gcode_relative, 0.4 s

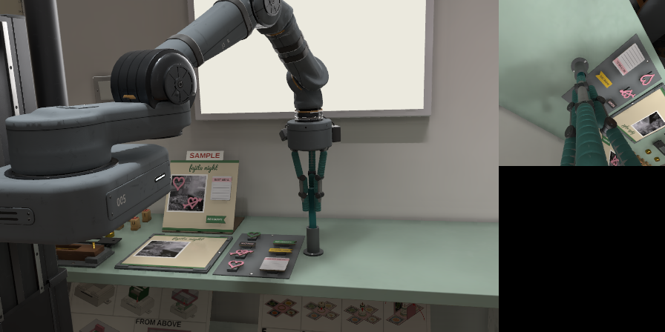R 343 529 112, 1 1 -100, 1 -100 -1, 15. Base. Camera 497 -640 463, -24 95 -21, 97 24 -5

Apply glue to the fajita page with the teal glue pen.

G91 G1 X-27.9 Y-2.8 Z57.9 A0.0 B0.0 C0.0 S0.0
